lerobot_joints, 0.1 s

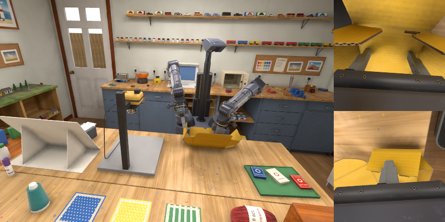R joints -63 9 -58 111 0 44 96, 441 -163 108, 35 24 -91, -94 9 -34, 0. L joints 2 36 33 99 -31 58 135, 445 41 16, 0 -20 -98, 100 1 0, 80. Torso joints 404. Base. Camera 1434 -185 627, -92 -9 -39, -11 99 3
{"right_j1.pos": -63.3, "right_j2.pos": 8.7, "right_j3.pos": -57.7, "right_j4.pos": 111.3, "right_j5.pos": -0.1, "right_j6.pos": 44.4, "right_j7.pos": 96.3, "right_grip.pos": 0, "left_j1.pos": 2.3, "left_j2.pos": 35.8, "left_j3.pos": 33.0, "left_j4.pos": 99.1, "left_j5.pos": -31.3, "left_j6.pos": 57.9, "left_j7.pos": 135.4, "left_grip.pos": 73, "t1.pos": 403.5, "forward.pos": 0.0, "left.pos": 0.0, "turn_left.pos": 0.0}

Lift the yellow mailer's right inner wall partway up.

{"right_j1.pos": -59.5, "right_j2.pos": 7.8, "right_j3.pos": -59.2, "right_j4.pos": 111.6, "right_j5.pos": -1.8, "right_j6.pos": 44.3, "right_j7.pos": 91.5, "right_grip.pos": 0, "left_j1.pos": 2.5, "left_j2.pos": 36.8, "left_j3.pos": 32.5, "left_j4.pos": 99.6, "left_j5.pos": -31.8, "left_j6.pos": 56.7, "left_j7.pos": 135.5, "left_grip.pos": 73, "t1.pos": 402.6, "forward.pos": 0.1, "left.pos": 0.1, "turn_left.pos": 0.0}
